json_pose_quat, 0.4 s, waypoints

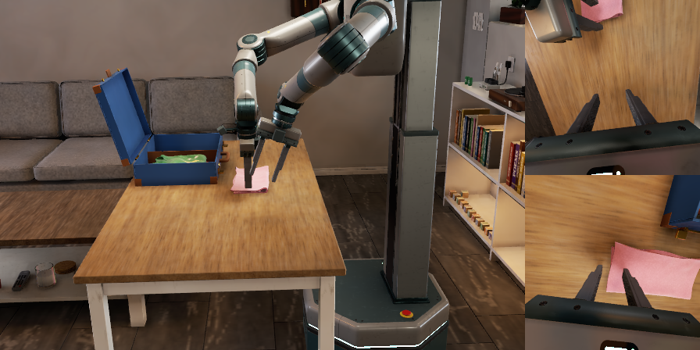R 486 165 46, 0 -11 -99, 0 -99 11, 46. L 433 365 136, 34 0 -94, -94 0 -34, 60. Base. Camera 441 2065 701, 0 -95 -32, -100 1 -2
{"right": {"position": [0.486, 0.165, 0.046], "rotation": [0.055, 0.998, 0.002, 0.001], "gripper": 0.046}, "left": {"position": [0.433, 0.365, 0.136], "rotation": [0.124, -0.698, 0.695, -0.123], "gripper": 0.060}, "base": [0.000, 0.000, 0.000]}

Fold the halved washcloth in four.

{"right": {"position": [0.485, 0.164, 0.015], "rotation": [0.051, 0.999, 0.002, 0.001]}, "left": {"position": [0.434, 0.365, 0.136]}}
